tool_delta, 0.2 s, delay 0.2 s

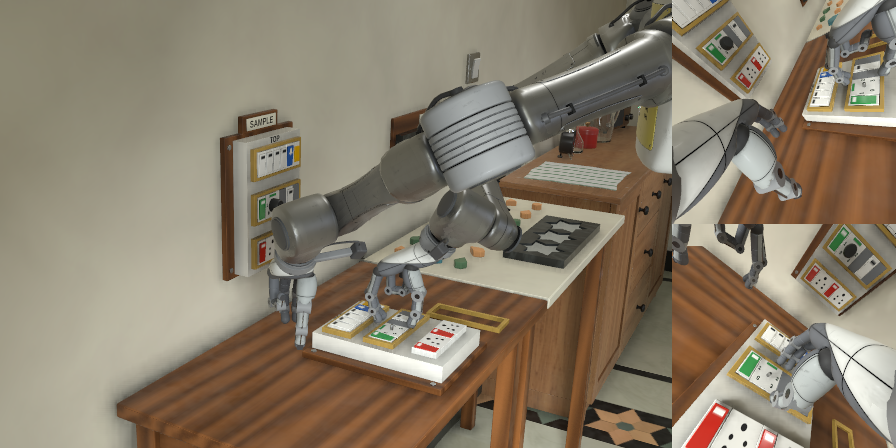R 117 576 1338, 0 100 0, -87 0 50, 43, tips 14 21 134, 26 80 136, 7 80 136, -11 43 71. L -51 547 1222, 0 100 0, 25 0 -97, 83, tips 10 -1 134, 25 -101 136, 7 -100 136, -11 -44 71. Camera 647, 1 29 96, 100 -2 0

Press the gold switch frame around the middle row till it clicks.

R496500520500500500499t500501500i500500500m500500499r500500501 L500500500500500500501t500500500i500500500m500500500r500500500
